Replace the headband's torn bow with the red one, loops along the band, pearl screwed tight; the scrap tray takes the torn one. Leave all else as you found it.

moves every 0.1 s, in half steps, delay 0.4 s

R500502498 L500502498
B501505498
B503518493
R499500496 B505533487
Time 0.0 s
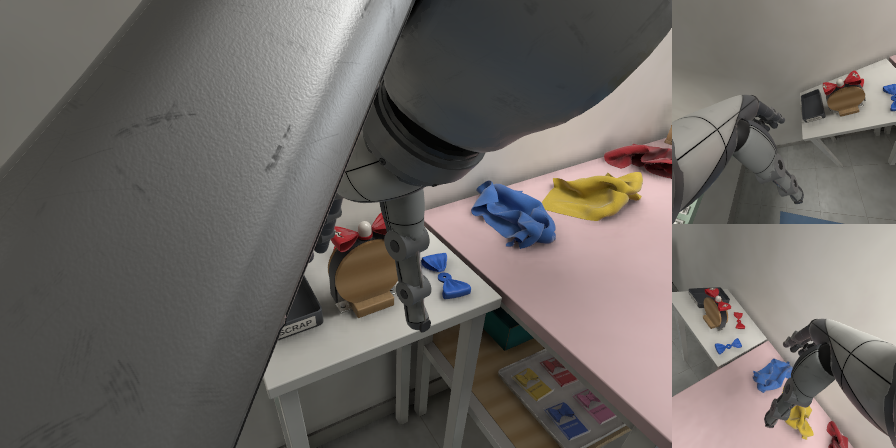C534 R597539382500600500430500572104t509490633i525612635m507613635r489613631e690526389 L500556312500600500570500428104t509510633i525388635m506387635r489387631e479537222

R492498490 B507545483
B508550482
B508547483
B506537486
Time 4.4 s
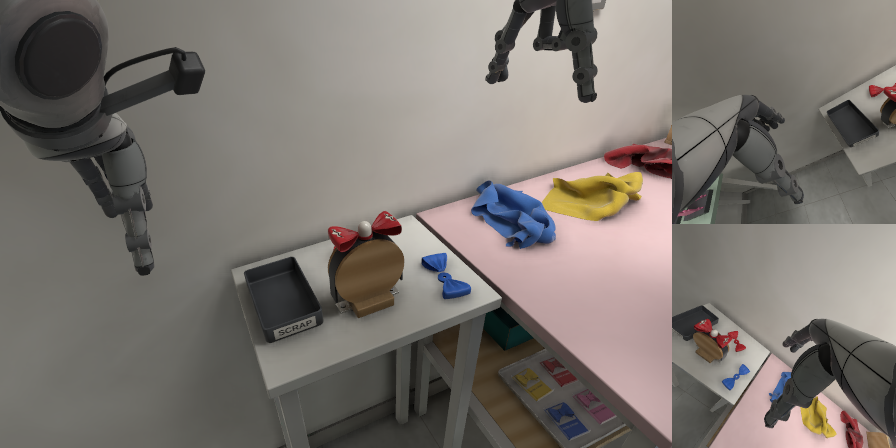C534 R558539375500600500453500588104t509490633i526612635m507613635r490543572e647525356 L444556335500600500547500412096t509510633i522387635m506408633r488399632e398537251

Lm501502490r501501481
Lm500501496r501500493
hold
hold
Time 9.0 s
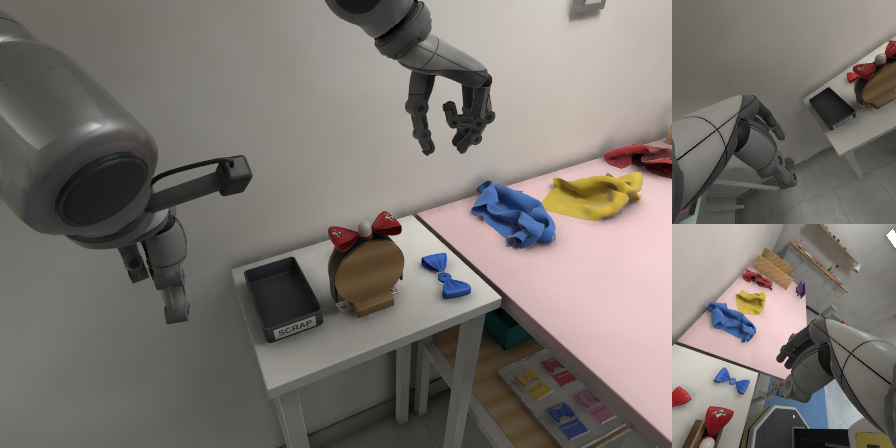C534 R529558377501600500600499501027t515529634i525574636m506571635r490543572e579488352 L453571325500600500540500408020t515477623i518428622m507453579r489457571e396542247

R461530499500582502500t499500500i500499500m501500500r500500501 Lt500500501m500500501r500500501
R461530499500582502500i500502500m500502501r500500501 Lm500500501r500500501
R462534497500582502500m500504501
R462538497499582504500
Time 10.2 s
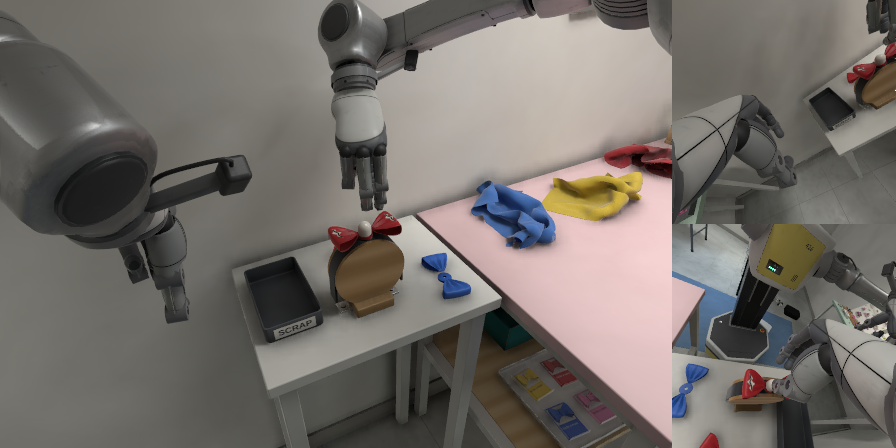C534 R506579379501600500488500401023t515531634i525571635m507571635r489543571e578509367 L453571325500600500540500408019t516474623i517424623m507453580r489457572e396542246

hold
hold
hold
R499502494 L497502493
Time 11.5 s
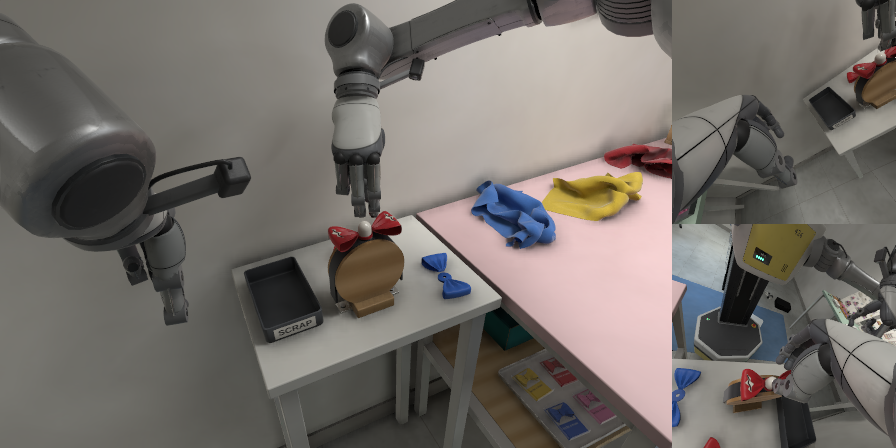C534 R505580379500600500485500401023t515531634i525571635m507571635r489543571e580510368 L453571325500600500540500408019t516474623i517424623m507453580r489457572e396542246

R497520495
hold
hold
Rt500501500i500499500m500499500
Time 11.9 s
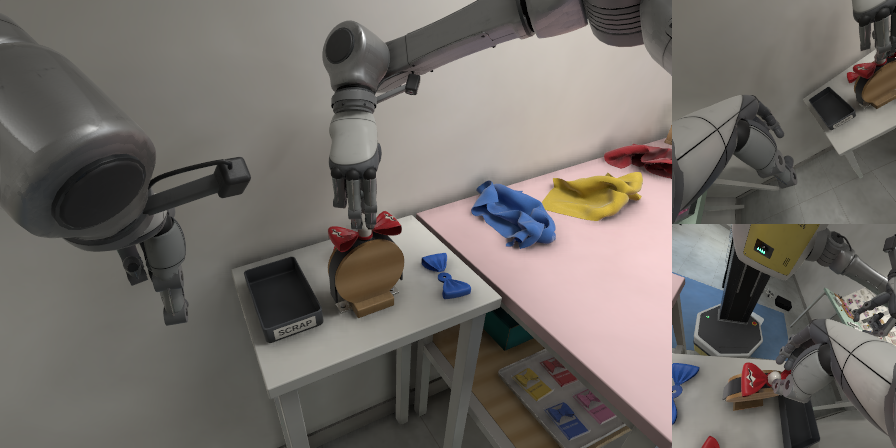C534 R503587379500600500486500401023t515531634i525571635m507571635r489543571e578514369 L453571325500600500540500408019t516474623i517424623m507453580r489457572e396542246

Rt501504500i500496500m500495500
hold
Ri500496500m500495500
Rt500503500i500496500m500495500
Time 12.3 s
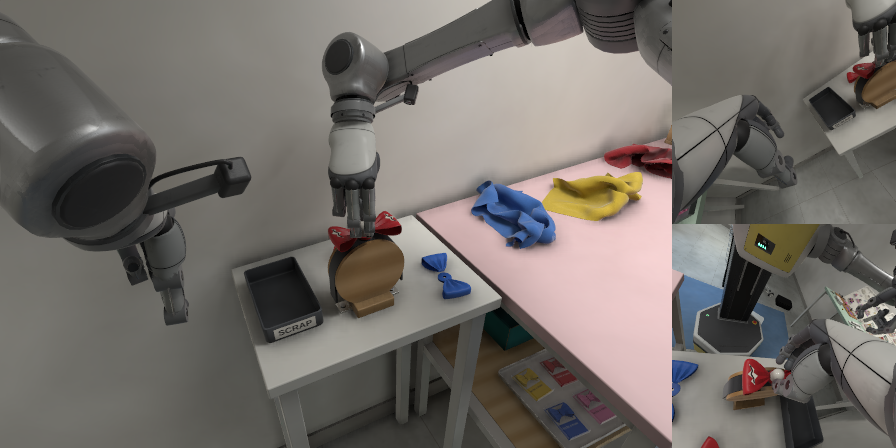C534 R503588379500600500486500401022t515531634i525570635m507570635r489543571e577514369 L453571325500600500540500408019t516474623i517424623m507453580r489457572e396542246

Ri500496500m500495500
Rt500498500i500496500m500495500
Ri500495500m500498500
Ri500495500m500501500
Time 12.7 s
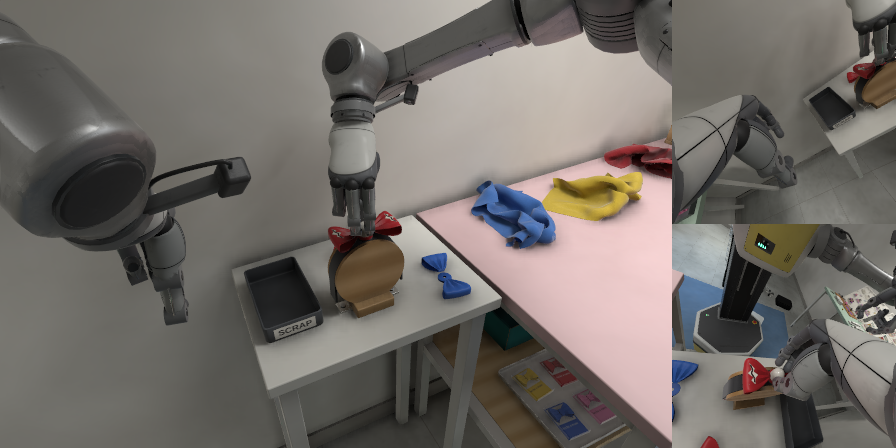C534 R503588379500600500486500401013t516535634i525565635m507563635r489543571e578514369 L453571325500600500540500408019t516474623i517424623m507453580r489457572e396542246

Ri500499500m500499500
Rt501508498i499498498m500496498r500500499
Rt501512497i499496498m500493497r500500497
Rt501510498m500495498
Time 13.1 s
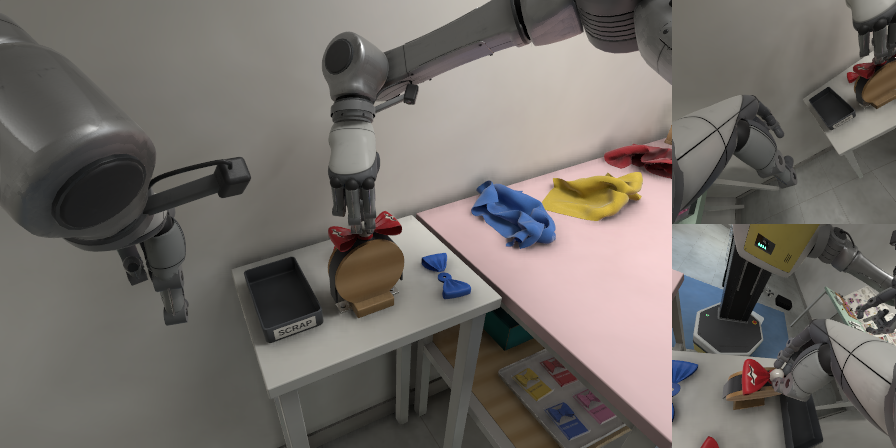C534 R503588379500600500486500401012t516532634i526560636m507561636r489543571e578514369 L453571325500600500540500408019t516474623i517424623m507453580r489457572e396542246

Rt501511497m499494497r500500497
Rt501513497i499495498m499493497r500500497
Rt501513497i499494498r500500497
Rt501513497i499493498m500492497r500500497
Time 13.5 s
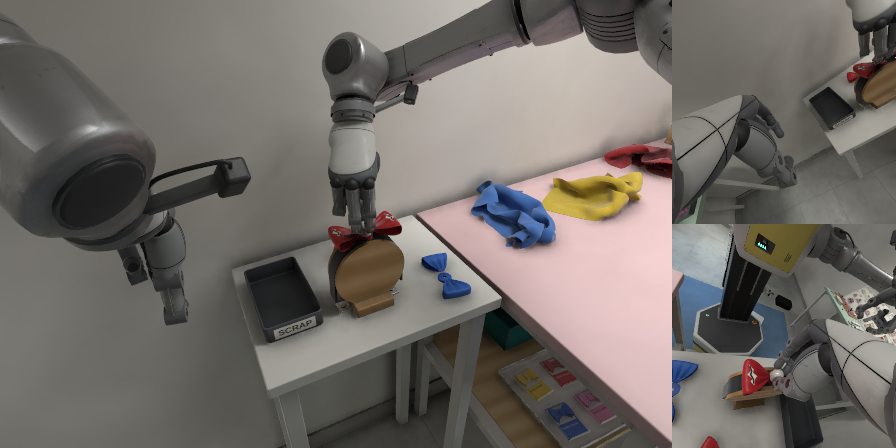C534 R503588379500600500486500401009t516535634i525560635m507560635r490543569e578514369 L453571325500600500540500408019t516474623i517424623m507453580r489457572e396542246

R501502496500492500500t501514496m500492496r500501497
R501502496500454500500t501516494i498493497m500491495r500501497
R501504496502414500500t501517494i498492497m499490495r500501497
R499504496502392499500t501518494e405528486
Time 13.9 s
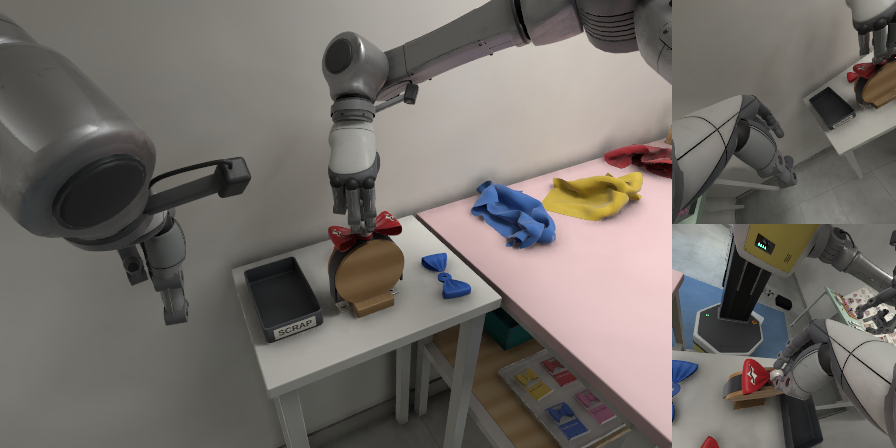C534 R503588379500600500486500401008t516535634i526559635m507560636r490544565e577514369 L453571325500600500540500408019t516474623i517424623m507453580r489457572e396542246

R499504496501388496500t501517494i498491496r500501498
R499504496501388496500t500516495m500490495
R501504496501388496500t500511497i498492497m500492496r499502499e441496474
R500504498503388497500t499505499i498495498m500494497r499501501
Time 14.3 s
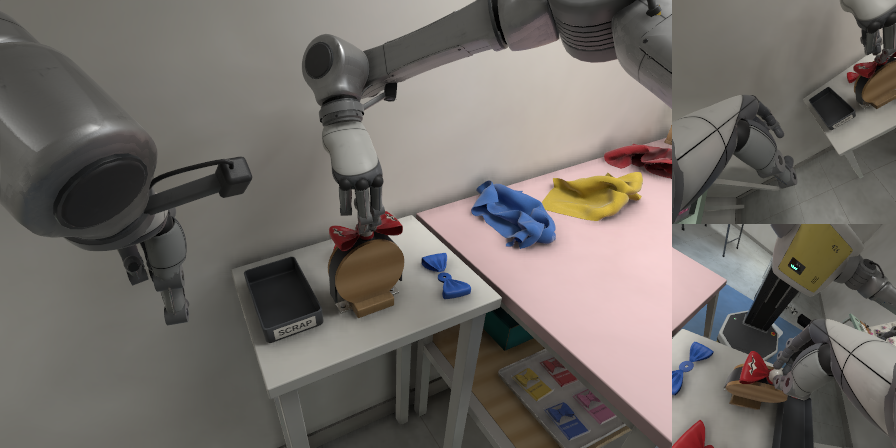C534 R504588379498600501536501407006t516537633i526560635m506559635r489545562e567516367 L453571325500600500540500408019t516474623i517424623m507453580r489457572e396542246

R500504498503388497500t499506498r500500502
R500504500500386498500t499505498m500495497r500499503e491470479
R500504500500386498500t499506498
R498504500502386499500t499507498i499494498
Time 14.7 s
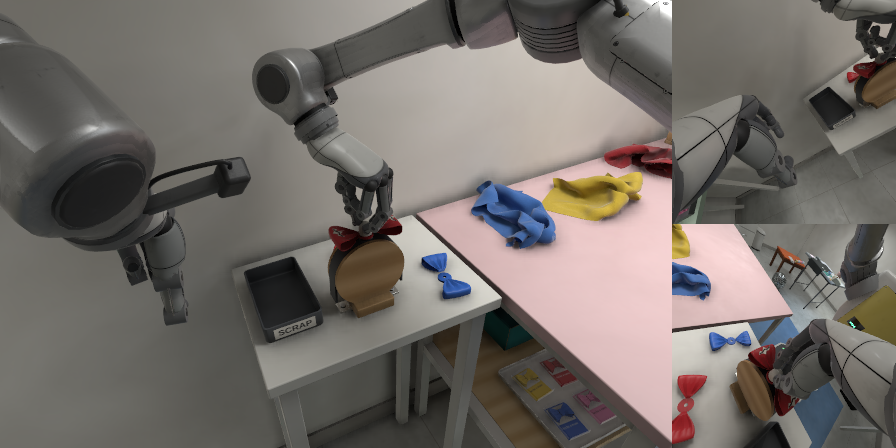C534 R504588379499600500595501470007t516537634i526561635m507559636r489546561e555512362 L453571325500600500540500408019t516474623i517424623m507453580r489457572e396542246

R496502499502388499500t499508498m500494497
R496502499502386499500t499510498i499493498m500493497e551470502
R496502499502388499500t499511497
R497504497502388499500t499512497m499492496
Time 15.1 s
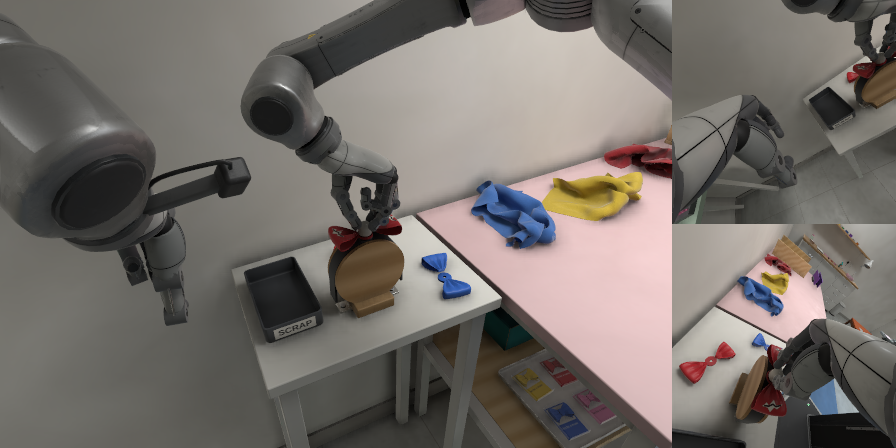C534 R504588379499600500592501539007t516536633i526561635m507559635r489546563e557503357 L453571325500600500540500408019t516474623i517424623m507453580r489457572e396542246

R497504497500388500500t499512496i498493497r500500499e593496522
R497504497500388500500t499512496
R497504495500390500500t499511497
R497504493500388500500t498505499i499496499m500495498
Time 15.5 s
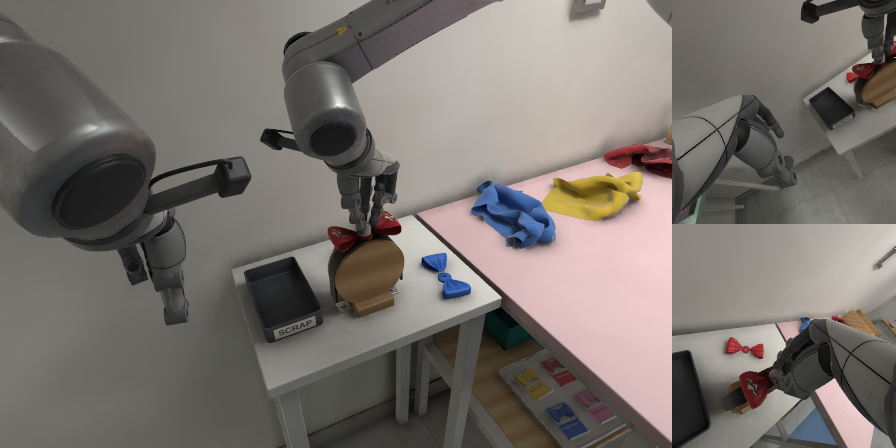C534 R504588379500600500535500594007t516537634i526560635m507559636r489546563e570496357 L453571325500600500540500408019t516474623i517424623m507453580r489457572e396542246

R499504496502396500500t498502499i499497499m500497498r500500501e610550532
R501504496501434502500t500501500i500499500m500499500r500500501
R501504496500474502500t500500499i500500499m500501500r500500499
Rr500500499
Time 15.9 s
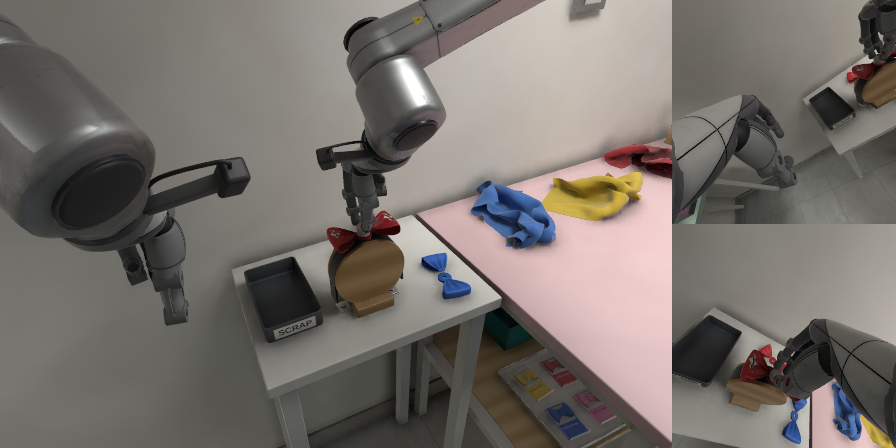C534 R503588379501600500456500590007t516537634i526560635m506559635r489546562e591498362 L453571325500600500540500408019t516474623i517424623m507453580r489457572e396542246

Rt500499500i500500499m500501500
Ri500501500m500502500
Rt499497500i500503500m500504500
Rt499494500i500509500m500509499r500499503
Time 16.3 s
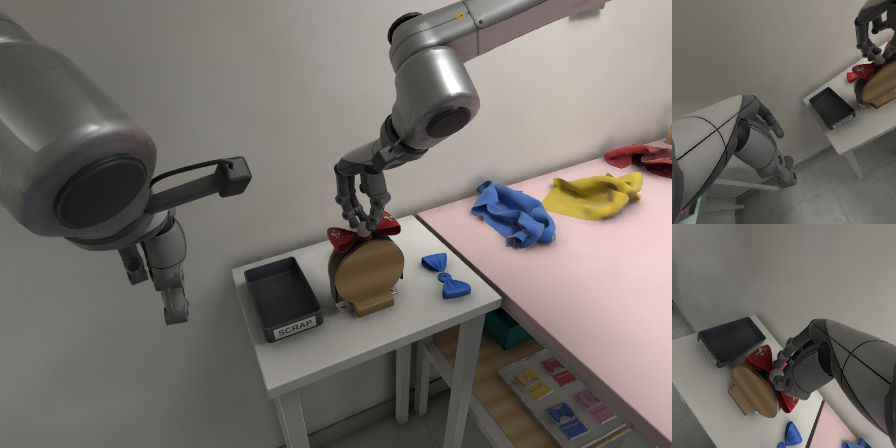C534 R503588379500600501431499573009t516536633i526562635m506560635r489546562e599502363 L453571325500600500540500408019t516474623i517424623m507453580r489457572e396542246

Rt499493501i499509501m500509500r500499505
Rt499496501i499505501r500499506
R499498496500504500500t500500501m501502500r500499505
R501492496500516500500t500502500i500499500r500499504
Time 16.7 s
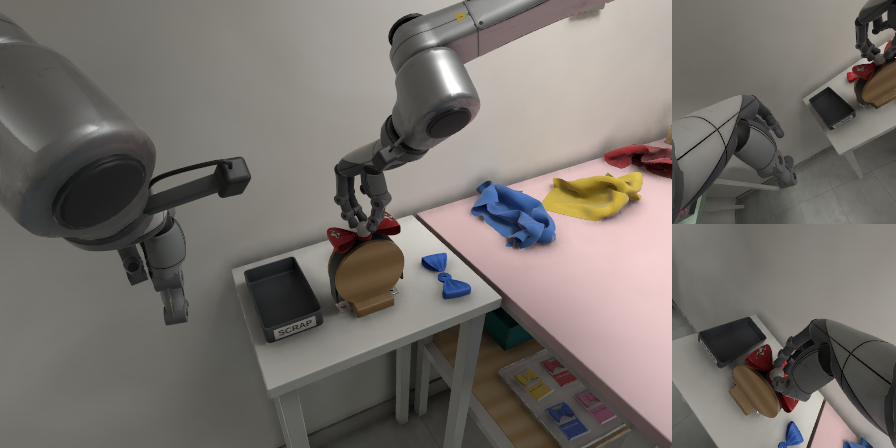C534 R503588379500600501432500573020t515531633i526568635m506567635r489545564e600502364 L453571325500600500540500408019t516474623i517424623m507453580r489457572e396542246

R501488494500534500500
R500492492500568500500t500501500e443478489
R497496493500598500500e408474482
R495500495500612498500
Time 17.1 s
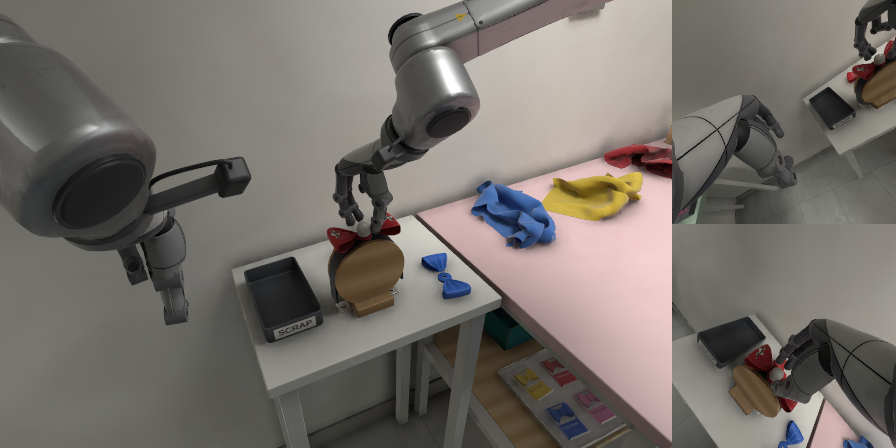C534 R504587379500600500438500578024t515530634i525571636m507570635r489543570e599501363 L453571325500600500540500408019t516474623i517424623m507453580r489457572e396542246

R497502495500616498500
R499502498500616498500e394512487
R500502498500616498500
R499500496500616498500
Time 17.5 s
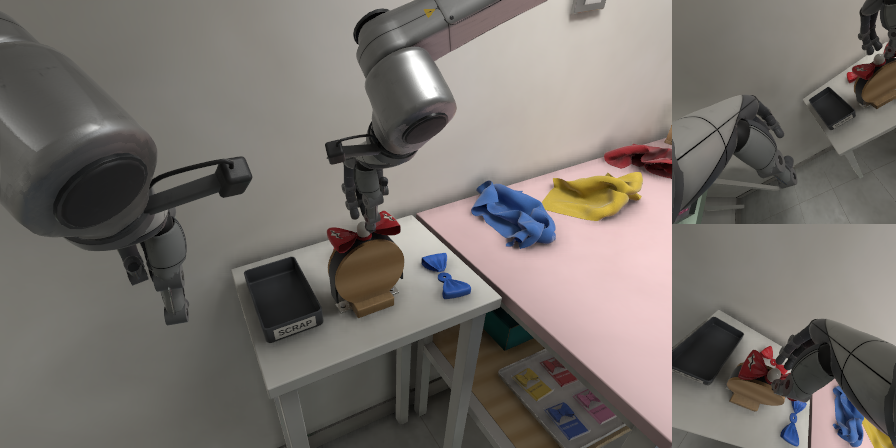C534 R503586379499600499491500600024t515530634i525571636m507570635r489543571e583495359 L453571325500600500540500408019t516474623i517424623m507453580r489457572e396542246

R499502496500616498500
R499504496500618498500
R499504496500618500500e455562518
R499502496500616500500
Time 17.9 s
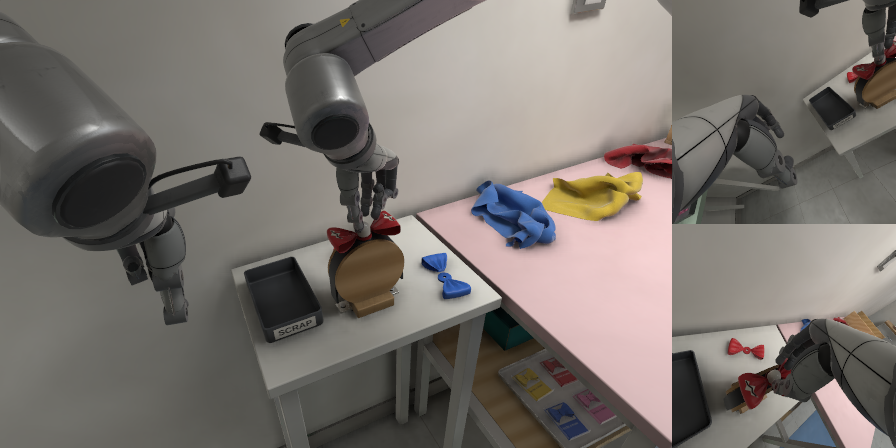C534 R504586379499600500575501566024t515530634i525571636m507570635r489543571e563497356 L453571325500600500540500408019t516474623i517424623m507453580r489457572e396542246

R499502498498616500500
R500502498498616501500
R500504498500616502500e520554538
R501502496500616502500
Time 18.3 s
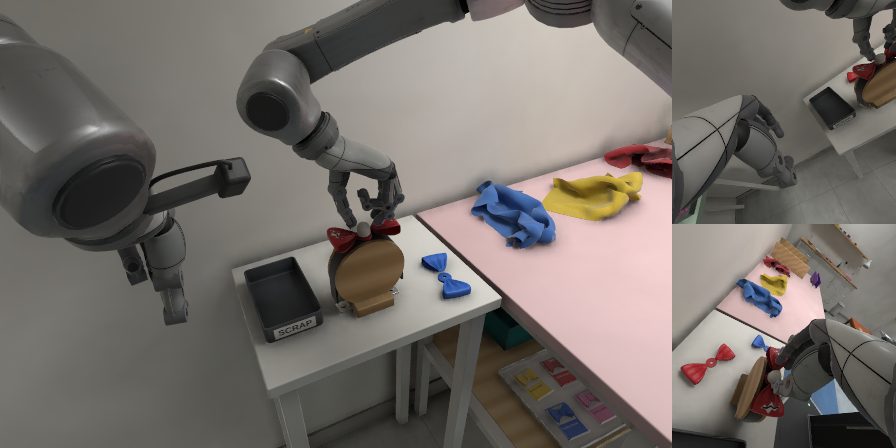C534 R503586379500600501600500499024t515530634i525571636m507570635r489543571e554507358 L453571325500600500540500408019t516474623i517424623m507453580r489457572e396542246

R501502496500616502500
R501502496498616501500e568522533
R500502498497612503500t500502500i500497500m500499501
R500508498497588503500t501505500i500494500m500496501
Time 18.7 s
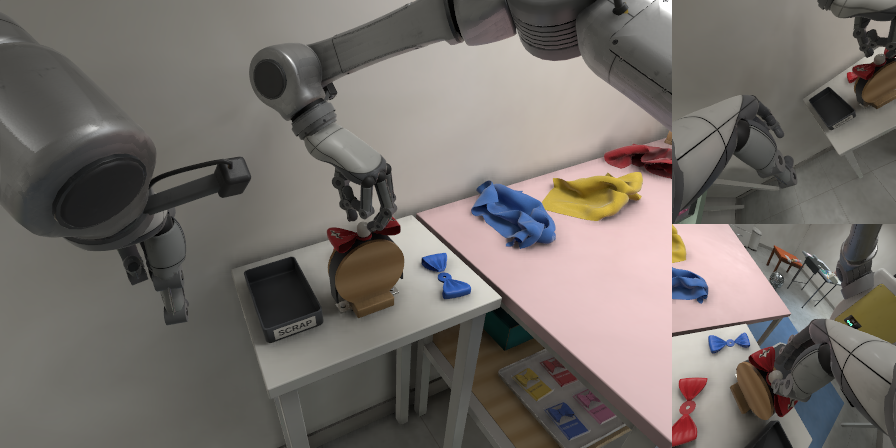C534 R503586379500600502559501419024t515530634i525571636m507570635r489543571e559514364 L453571325500600500540500408019t516474623i517424623m507453580r489457572e396542246

R501514496500556502500t501505500i500494500m500495500
R499512496500528502500t501505500i500494500m500494500
R497506495t501504500i500494500m500494500
Rt500499500i500494500m500494500
